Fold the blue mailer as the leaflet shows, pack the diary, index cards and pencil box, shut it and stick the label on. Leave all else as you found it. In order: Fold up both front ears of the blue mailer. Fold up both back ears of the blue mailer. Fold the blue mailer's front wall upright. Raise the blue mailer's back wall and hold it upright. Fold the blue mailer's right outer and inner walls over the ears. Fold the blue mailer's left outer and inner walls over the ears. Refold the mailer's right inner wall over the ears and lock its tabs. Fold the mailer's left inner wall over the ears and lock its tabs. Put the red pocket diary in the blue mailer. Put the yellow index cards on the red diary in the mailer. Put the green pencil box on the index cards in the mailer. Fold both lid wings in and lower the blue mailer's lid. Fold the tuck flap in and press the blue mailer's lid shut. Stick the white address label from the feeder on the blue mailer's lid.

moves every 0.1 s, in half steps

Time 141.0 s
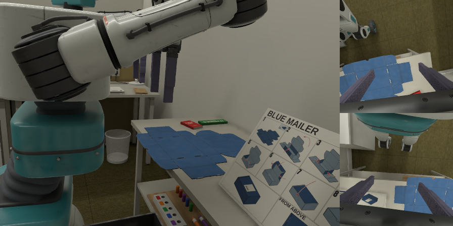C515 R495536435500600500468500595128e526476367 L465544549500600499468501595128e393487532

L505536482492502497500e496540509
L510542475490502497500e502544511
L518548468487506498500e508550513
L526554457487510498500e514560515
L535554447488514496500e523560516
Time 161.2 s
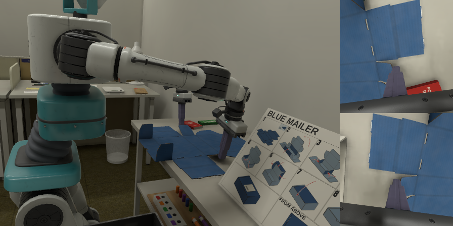C515 R558602485492598519461479590000e526519410 L521601570508598480461521590000e443525573

R483466537536500515500 L515468464464500485500e483502510
R481470541534500514500 L516472460466500486500
R483476542526500511500 L517476458474500489500
R481480548520500509500 L518480454481500492500
R477490553511500505500 L521490449489500495500
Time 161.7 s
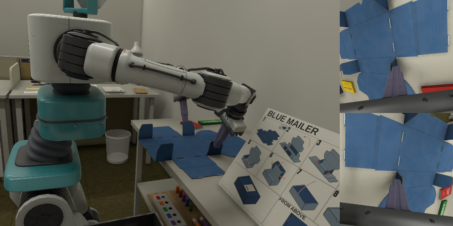C515 R553595495482589542465455582000e526523404 L525595560518589458465545582000e440527575

R477502553 L524502446
R476514554 L524516446
R479528551 L521528449
R483538542 L517538458
R488542531 L514542470
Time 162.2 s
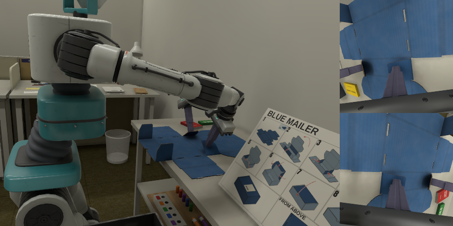C515 R547601510481588543465453581000e524526416 L532601545519588457465547581000e444530570

R492534519 L508534481
R495526511 L505524489
L502514494
R499506502
hold
hold
